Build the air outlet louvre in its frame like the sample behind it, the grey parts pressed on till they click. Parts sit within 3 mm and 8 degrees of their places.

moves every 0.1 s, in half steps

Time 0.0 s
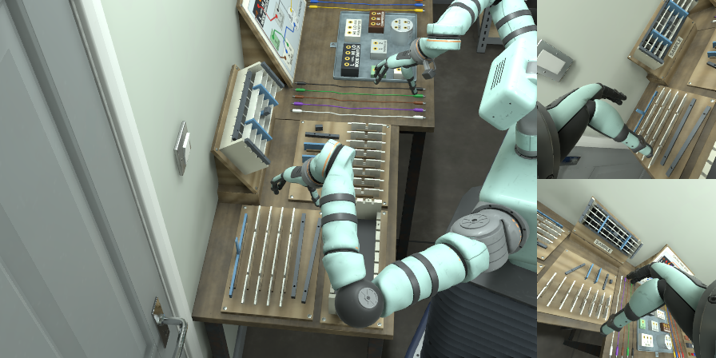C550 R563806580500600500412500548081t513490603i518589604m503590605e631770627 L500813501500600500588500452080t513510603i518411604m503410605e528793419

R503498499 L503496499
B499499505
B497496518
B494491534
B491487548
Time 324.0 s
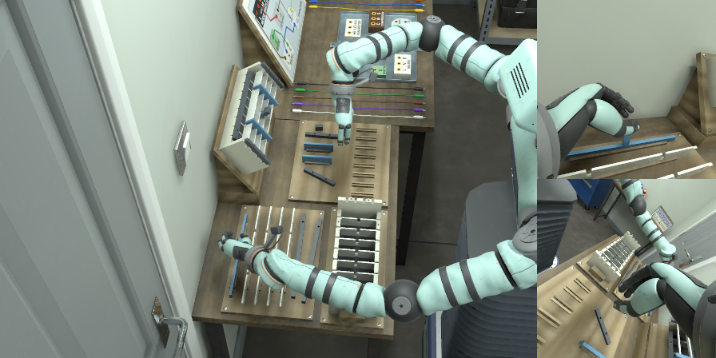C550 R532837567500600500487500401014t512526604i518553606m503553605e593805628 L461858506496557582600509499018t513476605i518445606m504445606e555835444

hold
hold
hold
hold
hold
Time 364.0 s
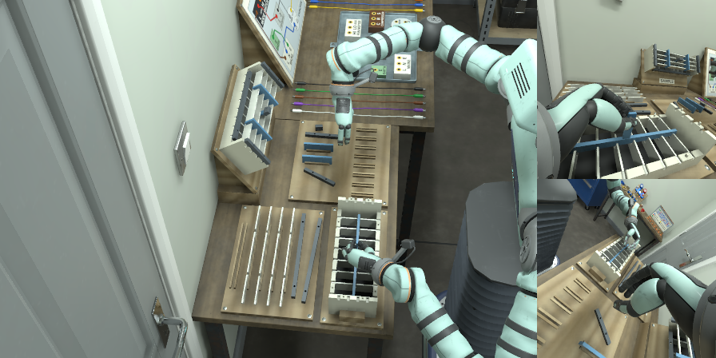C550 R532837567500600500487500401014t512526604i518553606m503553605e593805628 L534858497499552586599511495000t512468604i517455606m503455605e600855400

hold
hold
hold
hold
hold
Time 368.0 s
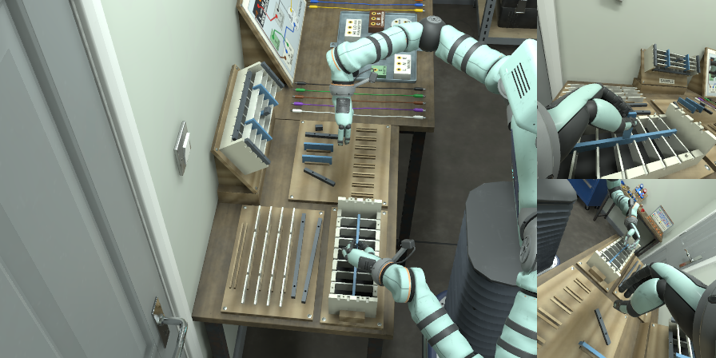C550 R532837567500600500487500401014t512526604i518553606m503553605e593805628 L534858497499552586599511495000t512468604i517455606m503455605e600855400

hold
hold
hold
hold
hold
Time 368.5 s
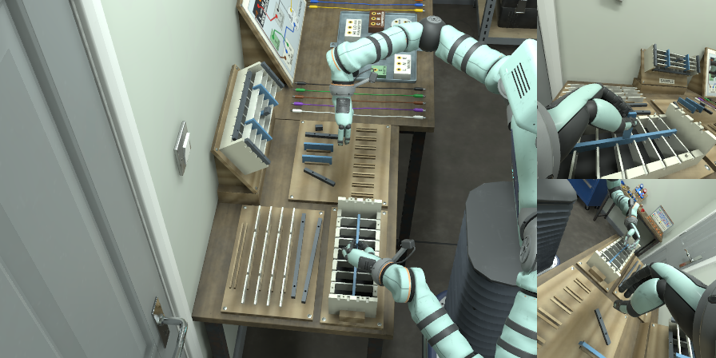C550 R532837567500600500487500401014t512526604i518553606m503553605e593805628 L534858497499552586599511495000t512468604i517455606m503455605e600855400

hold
L501500498
L501504498
L503504499
L503504499
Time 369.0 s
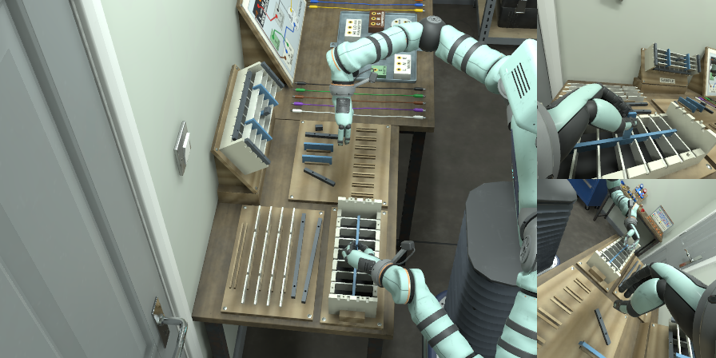C550 R532837567500600500487500401014t512526604i518553606m503553605e593805628 L534859497499552586599511495000t512468604i517455606m503455605e601856400

L503504499
L502502501
L502500501
hold
hold
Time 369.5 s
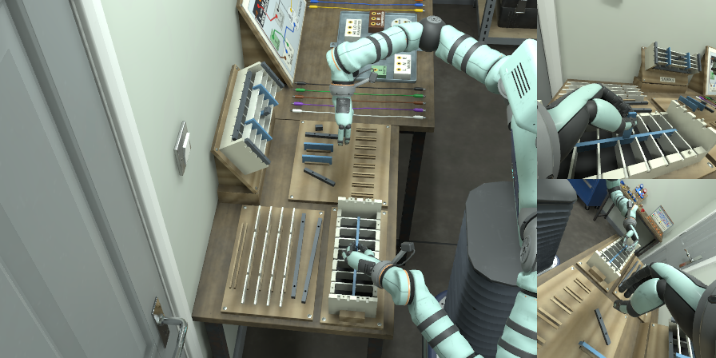C550 R532837567500600500487500401014t512526604i518553606m503553605e593805628 L534861497499552586599511495000t512468604i517455606m503455605e601856400

hold
hold
hold
hold
hold
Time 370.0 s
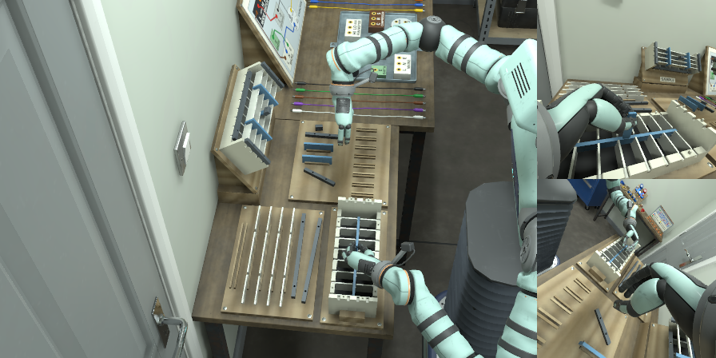C550 R532837567500600500487500401014t512526604i518553606m503553605e593805628 L534861497499552586599511495000t512468604i517455606m503455605e601856400

hold
hold
hold
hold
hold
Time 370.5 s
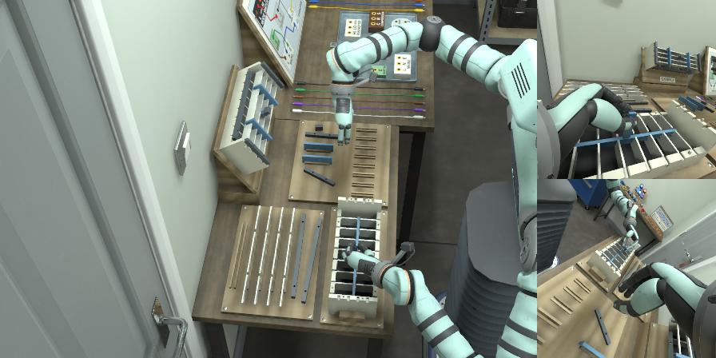C550 R532837567500600500487500401014t512526604i518553606m503553605e593805628 L534861497499552586599511495000t512468604i517455606m503455605e601856400

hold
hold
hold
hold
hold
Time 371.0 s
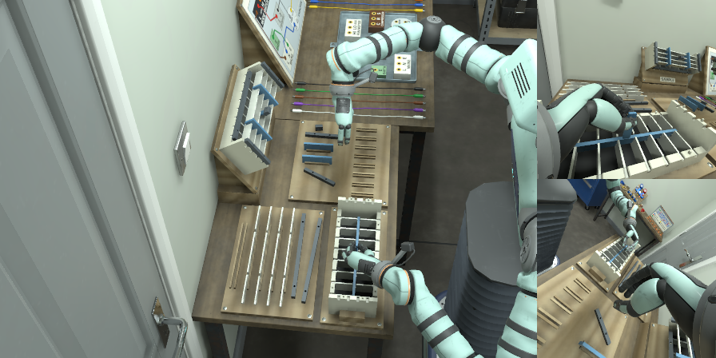C550 R532837567500600500487500401014t512526604i518553606m503553605e593805628 L534861497499552586599511495000t512468604i517455606m503455605e601856400

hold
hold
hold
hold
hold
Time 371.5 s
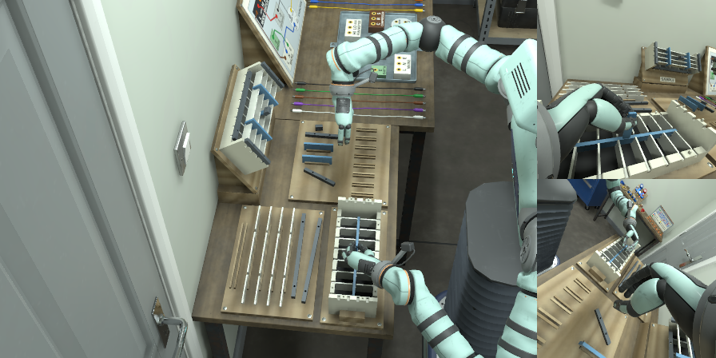C550 R532837567500600500487500401014t512526604i518553606m503553605e593805628 L534861497499552586599511495000t512468604i517455606m503455605e601856400

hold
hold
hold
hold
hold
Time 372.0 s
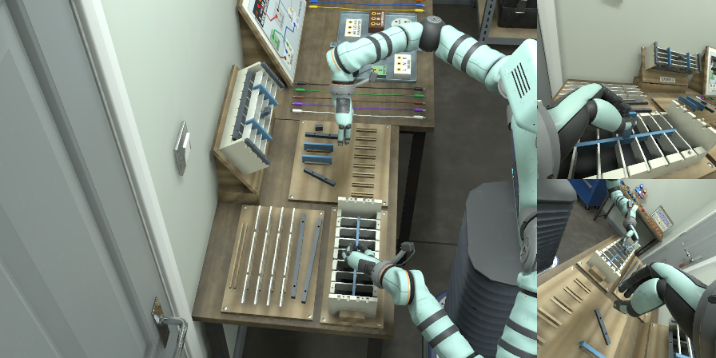C550 R532837567500600500487500401014t512526604i518553606m503553605e593805628 L534861497499552586599511495000t512468604i517455606m503455605e601856400

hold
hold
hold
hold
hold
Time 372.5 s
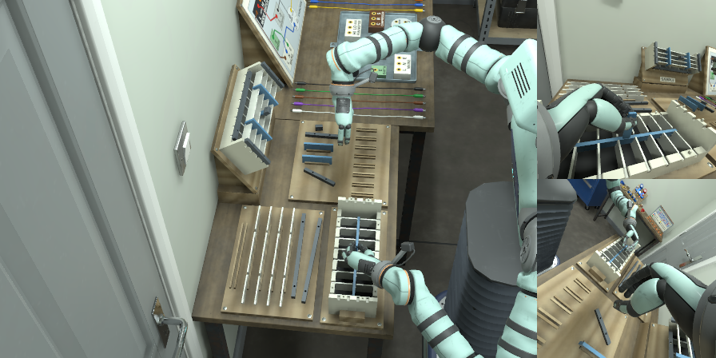C550 R532837567500600500487500401014t512526604i518553606m503553605e593805628 L534861497499552586599511495000t512468604i517455606m503455605e601856400

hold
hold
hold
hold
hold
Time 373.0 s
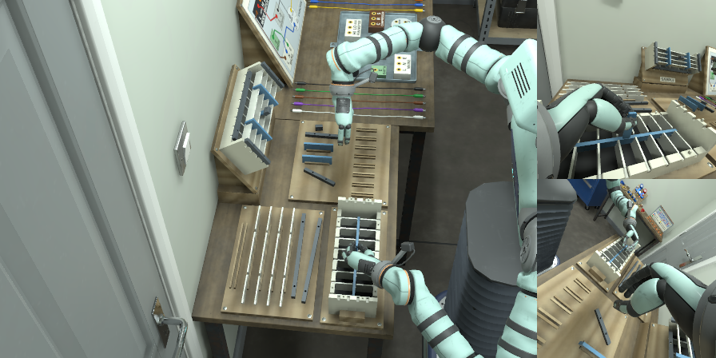C550 R532837567500600500487500401014t512526604i518553606m503553605e593805628 L534861497499552586599511495000t512468604i517455606m503455605e601856400

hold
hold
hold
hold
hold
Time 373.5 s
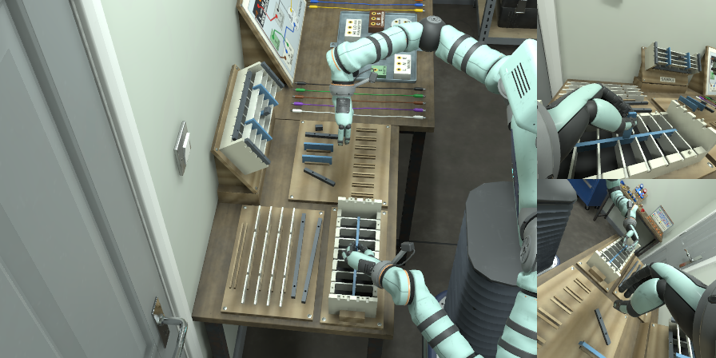C550 R532837567500600500487500401014t512526604i518553606m503553605e593805628 L534861497499552586599511495000t512468604i517455606m503455605e601856400

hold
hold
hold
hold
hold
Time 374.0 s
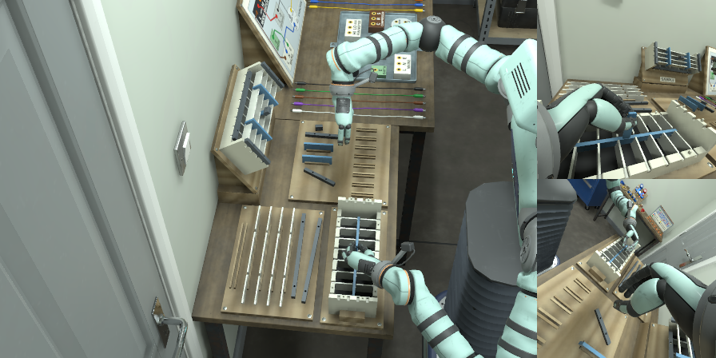C550 R532837567500600500487500401014t512526604i518553606m503553605e593805628 L534861497499552586599511495000t512468604i517455606m503455605e601856400

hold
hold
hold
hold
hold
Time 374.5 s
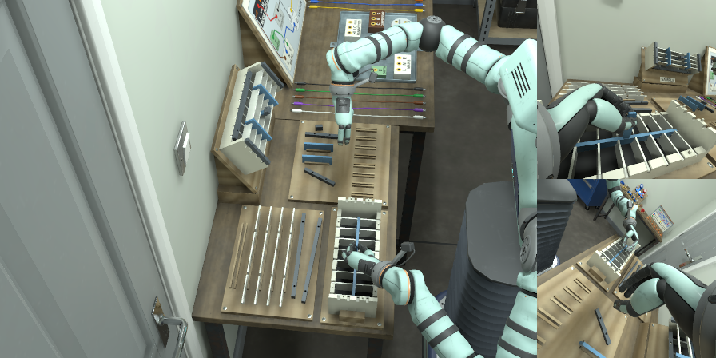C550 R532837567500600500487500401014t512526604i518553606m503553605e593805628 L534861497499552586599511495000t512468604i517455606m503455605e601856400

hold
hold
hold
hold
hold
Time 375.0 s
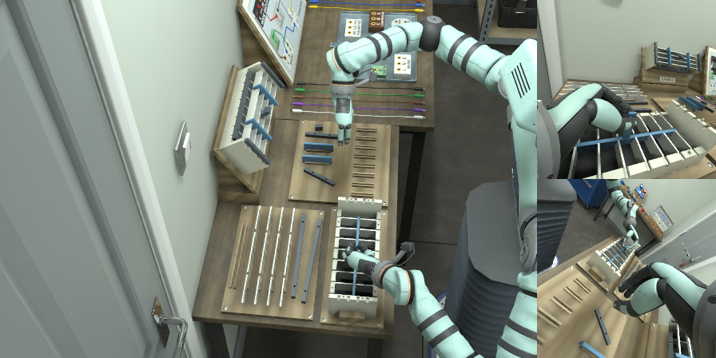C550 R532837567500600500487500401014t512526604i518553606m503553605e593805628 L534861497499552586599511495000t512468604i517455606m503455605e601856400

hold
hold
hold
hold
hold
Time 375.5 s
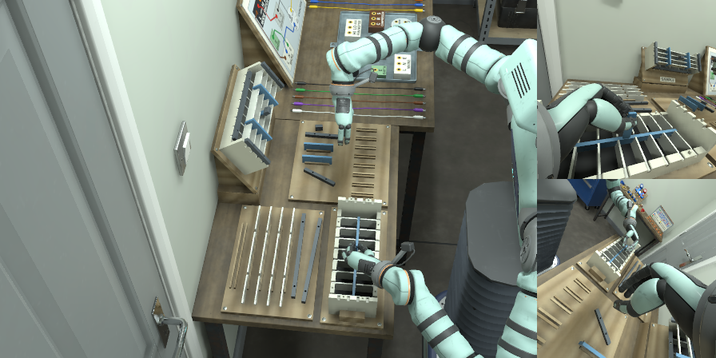C550 R532837567500600500487500401014t512526604i518553606m503553605e593805628 L534861497499552586599511495000t512468604i517455606m503455605e601856400

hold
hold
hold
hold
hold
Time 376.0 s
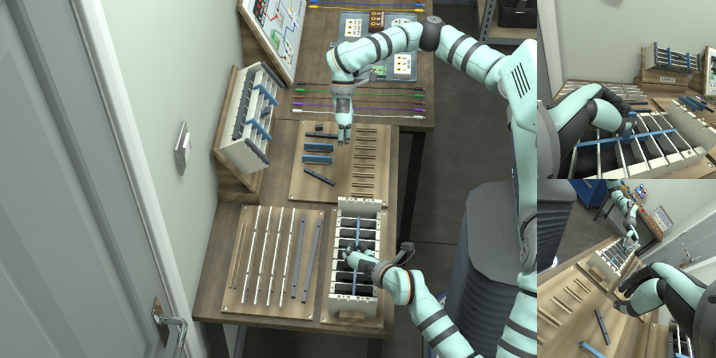C550 R532837567500600500487500401014t512526604i518553606m503553605e593805628 L534861497499552586599511495000t512468604i517455606m503455605e601856400

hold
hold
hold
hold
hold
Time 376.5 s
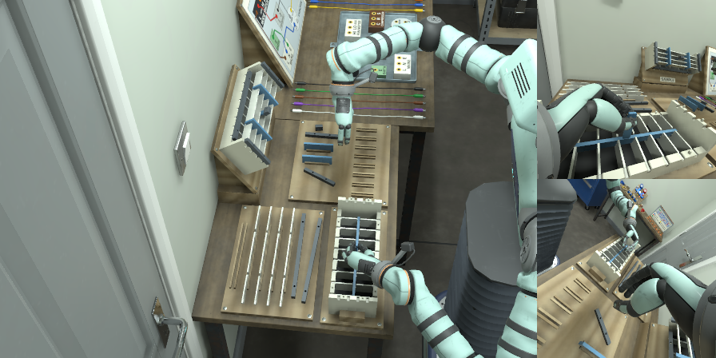C550 R532837567500600500487500401014t512526604i518553606m503553605e593805628 L534861497499552586599511495000t512468604i517455606m503455605e601856400

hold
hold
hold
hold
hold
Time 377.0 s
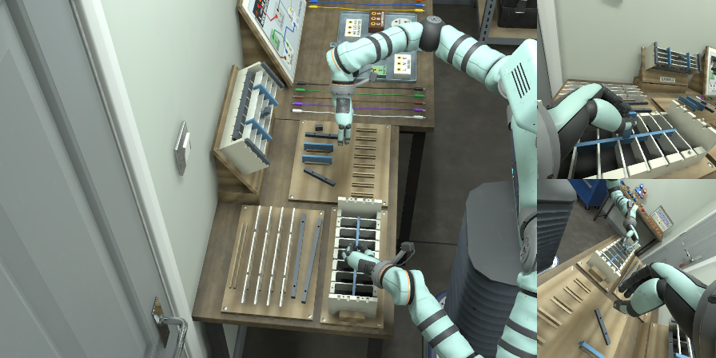C550 R532837567500600500487500401014t512526604i518553606m503553605e593805628 L534861497499552586599511495000t512468604i517455606m503455605e601856400

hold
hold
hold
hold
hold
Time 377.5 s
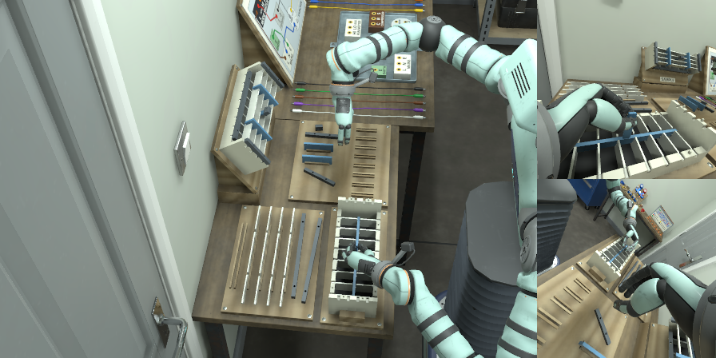C550 R532837567500600500487500401014t512526604i518553606m503553605e593805628 L534861497499552586599511495000t512468604i517455606m503455605e601856400

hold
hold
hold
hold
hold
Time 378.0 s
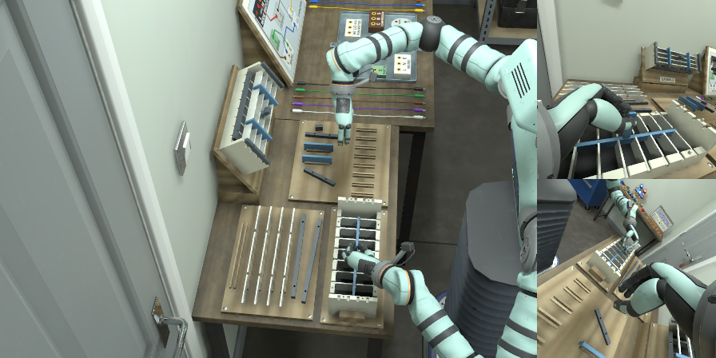C550 R532837567500600500487500401014t512526604i518553606m503553605e593805628 L534861497499552586599511495000t512468604i517455606m503455605e601856400

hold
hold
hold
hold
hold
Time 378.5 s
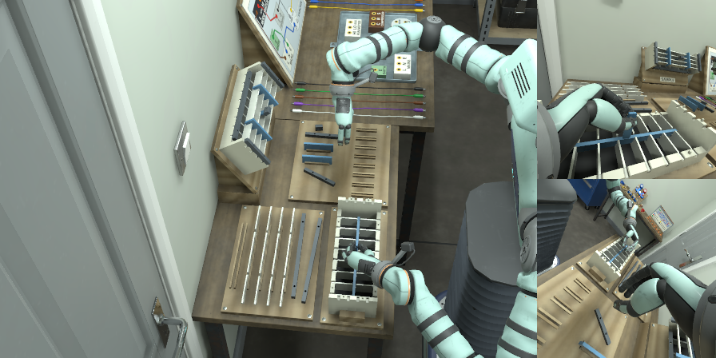C550 R532837567500600500487500401014t512526604i518553606m503553605e593805628 L534861497499552586599511495000t512468604i517455606m503455605e601856400

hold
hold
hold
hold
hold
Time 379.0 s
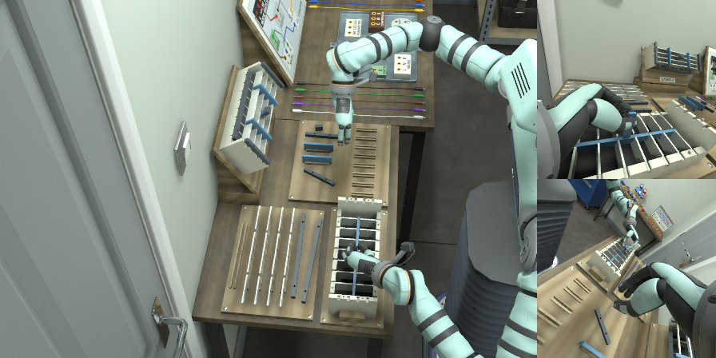C550 R532837567500600500487500401014t512526604i518553606m503553605e593805628 L534861497499552586599511495000t512468604i517455606m503455605e601856400

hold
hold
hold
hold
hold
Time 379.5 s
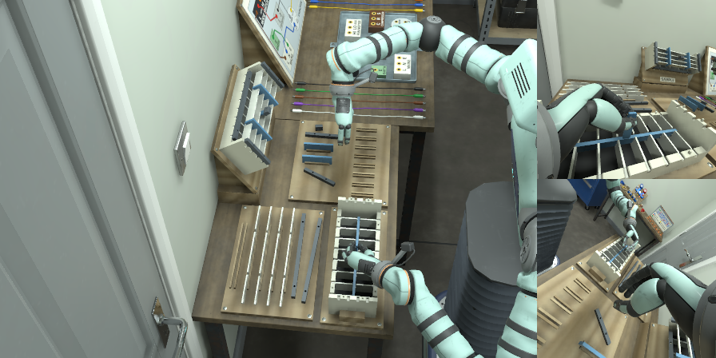C550 R532837567500600500487500401014t512526604i518553606m503553605e593805628 L534861497499552586599511495000t512468604i517455606m503455605e601856400

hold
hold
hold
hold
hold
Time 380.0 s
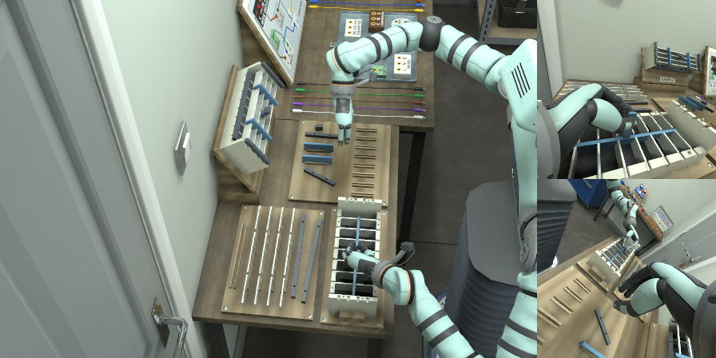C550 R532837567500600500487500401014t512526604i518553606m503553605e593805628 L534861497499552586599511495000t512468604i517455606m503455605e601856400

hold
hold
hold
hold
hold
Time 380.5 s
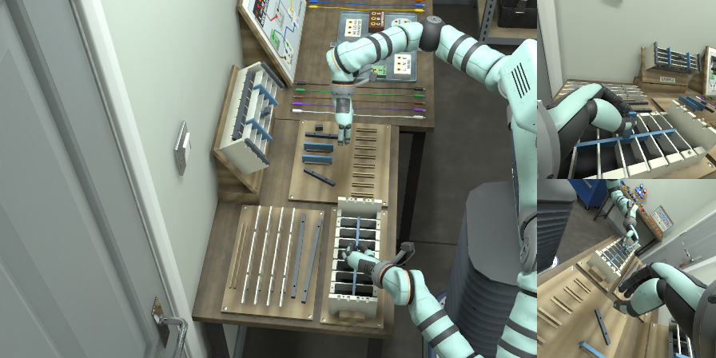C550 R532837567500600500487500401014t512526604i518553606m503553605e593805628 L534861497499552586599511495000t512468604i517455606m503455605e601856400

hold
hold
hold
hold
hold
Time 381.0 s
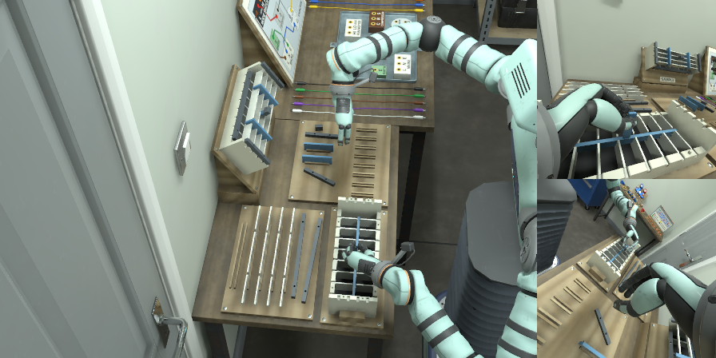C550 R532837567500600500487500401014t512526604i518553606m503553605e593805628 L534861497499552586599511495000t512468604i517455606m503455605e601856400

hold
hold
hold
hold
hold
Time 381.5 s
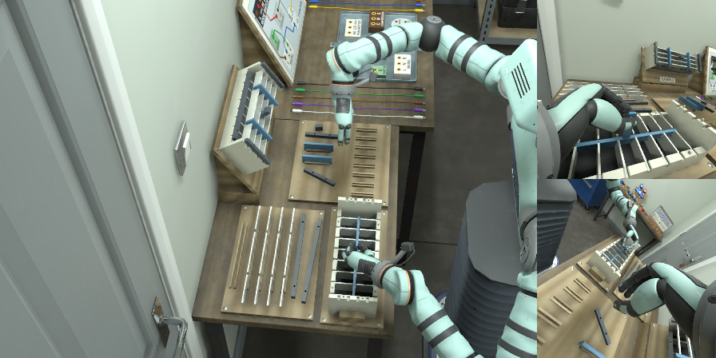C550 R532837567500600500487500401014t512526604i518553606m503553605e593805628 L534861497499552586599511495000t512468604i517455606m503455605e601856400

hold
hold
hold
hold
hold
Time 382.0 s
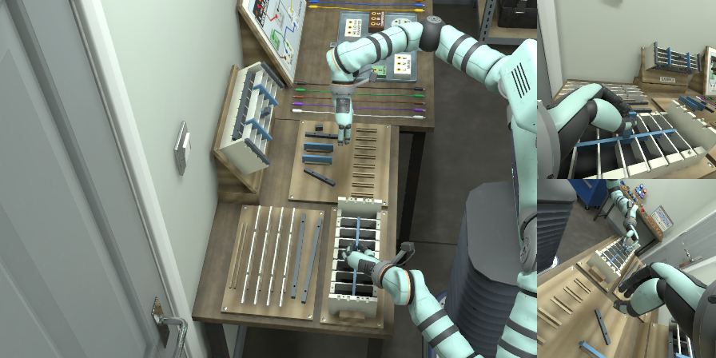C550 R532837567500600500487500401014t512526604i518553606m503553605e593805628 L534861497499552586599511495000t512468604i517455606m503455605e601856400

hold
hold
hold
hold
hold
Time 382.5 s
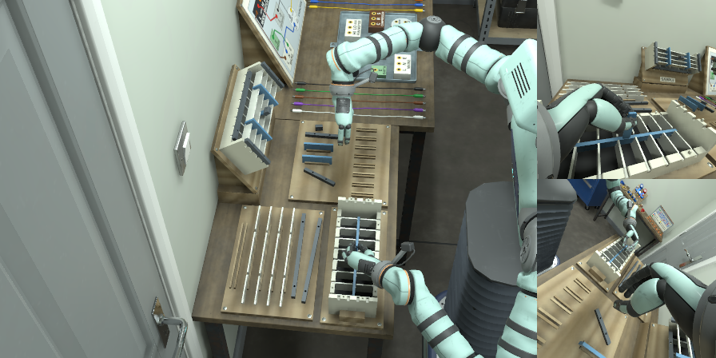C550 R532837567500600500487500401014t512526604i518553606m503553605e593805628 L534861497499552586599511495000t512468604i517455606m503455605e601856400

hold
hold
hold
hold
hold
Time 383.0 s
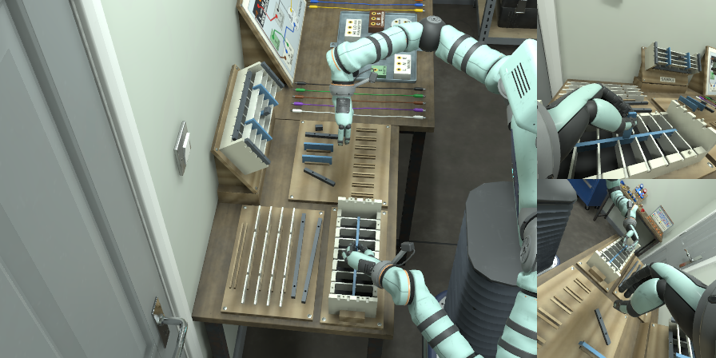C550 R532837567500600500487500401014t512526604i518553606m503553605e593805628 L534861497499552586599511495000t512468604i517455606m503455605e601856400

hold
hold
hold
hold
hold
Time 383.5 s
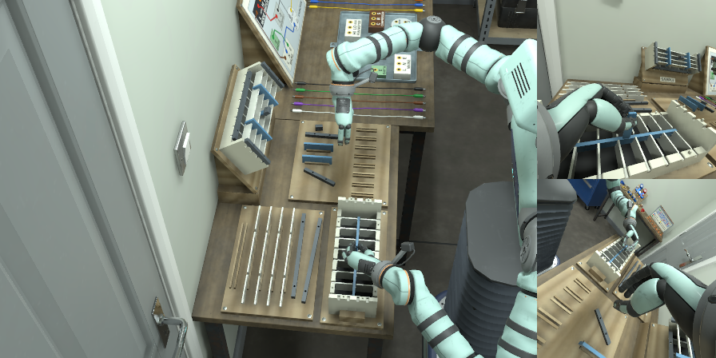C550 R532837567500600500487500401014t512526604i518553606m503553605e593805628 L534861497499552586599511495000t512468604i517455606m503455605e601856400

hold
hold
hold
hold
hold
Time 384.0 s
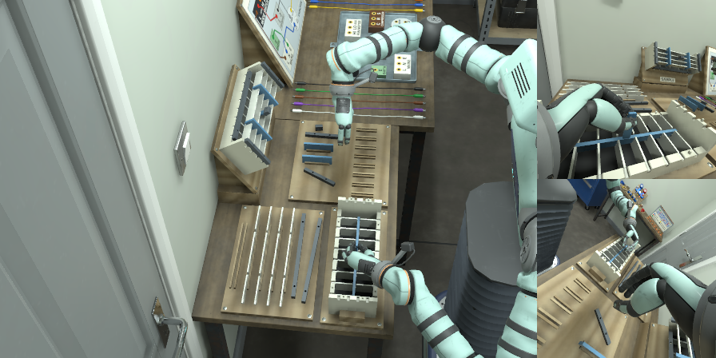C550 R532837567500600500487500401014t512526604i518553606m503553605e593805628 L534861497499552586599511495000t512468604i517455606m503455605e601856400

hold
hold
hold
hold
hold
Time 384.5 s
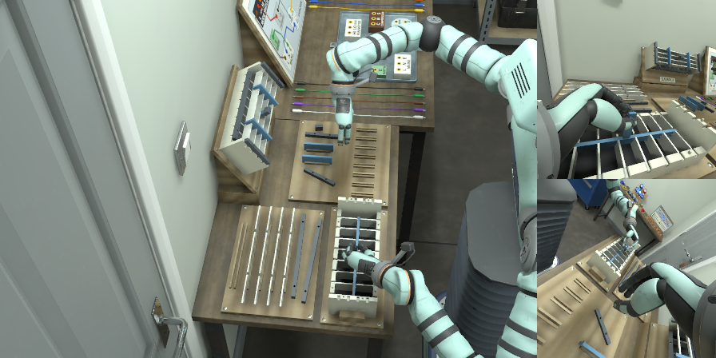C550 R532837567500600500487500401014t512526604i518553606m503553605e593805628 L534861497499552586599511495000t512468604i517455606m503455605e601856400

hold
Lt499499500i501500500m500499501
Lt500499500i501500500m500499500
Lt500501500i500499500
Li499499500
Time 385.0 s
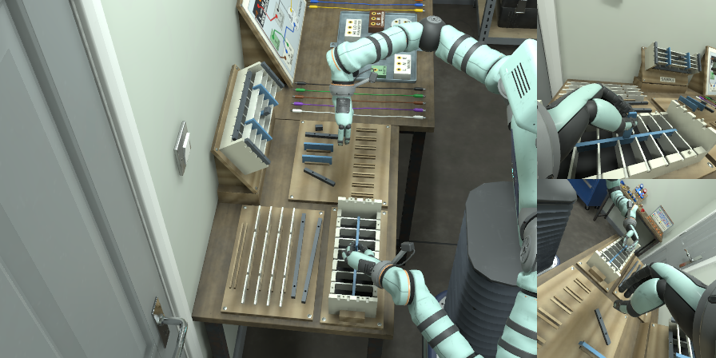C550 R532837567500600500487500401014t512526604i518553606m503553605e593805628 L534861497499552586599511495002t513469605i518454606m503454605e601856400

Lt500502500i499498500m500498500
Lt500503500i499497500m500497500
Lt500506500i500493500m500494500
Lt500507500i500491500m500492500
Li501493500
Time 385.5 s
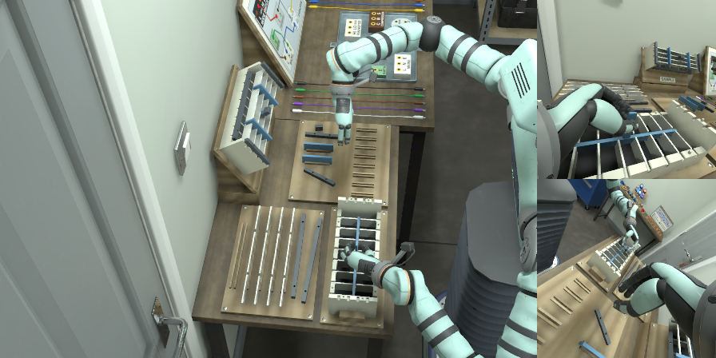C550 R532837567500600500487500401014t512526604i518553606m503553605e593805628 L534861497499552586599511495013t512474605i517448606m503449605e601856400

hold
hold
hold
L503496499m500499500
L503492499
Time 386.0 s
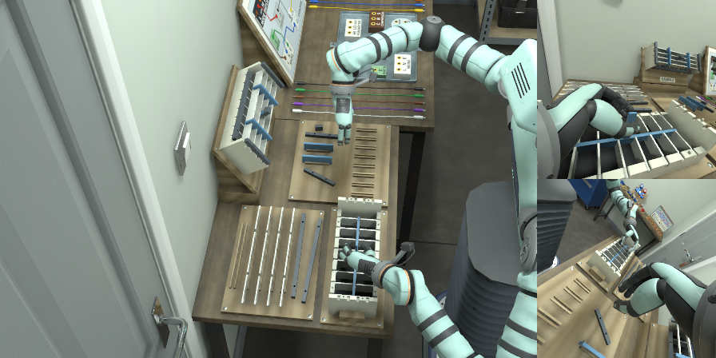C550 R532837567500600500487500401014t512526604i518553606m503553605e593805628 L534861497499552586599511495020t512477605i518444606m503444605e601856400

L503488499
L502480501
L500474500498500499500
L495470502493500501500
L489468503486500502500
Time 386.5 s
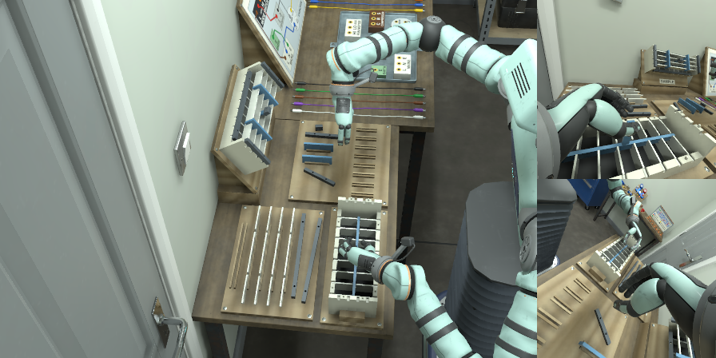C550 R532837567500600500487500401014t512526604i518553606m503553605e593805628 L534855497499554584599511494021t512477605i518444606m503444605e598854400

L481472506477502501500
L473480509470502502500
L470484509467502503500
L473488509467502503500
L473490509465502502500
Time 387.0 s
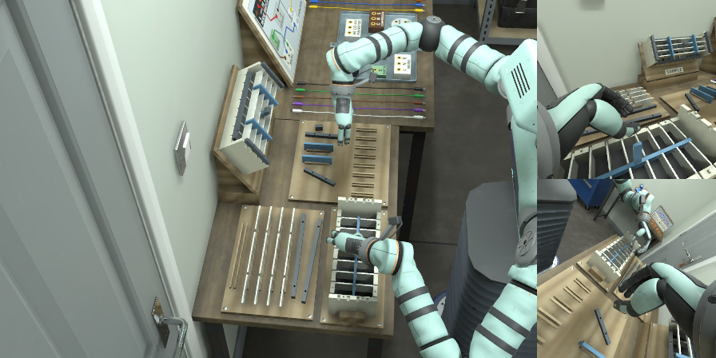C550 R531837567500600500487500401014t512526604i518553606m503553605e593805628 L526852499499575566599511490021t512477605i518444606m503444605e581844403

L473492509465502502500
L471494508467502503500
L470494509467502503500
L472494510467502503500
L472496510467502503500
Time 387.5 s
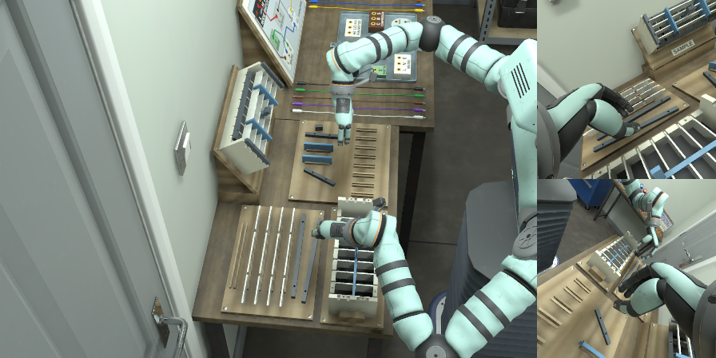C550 R531837567500600500487500401014t512526604i518553606m503553605e593805628 L518851501498592539598509484021t512477605i518444606m503444605e567834412

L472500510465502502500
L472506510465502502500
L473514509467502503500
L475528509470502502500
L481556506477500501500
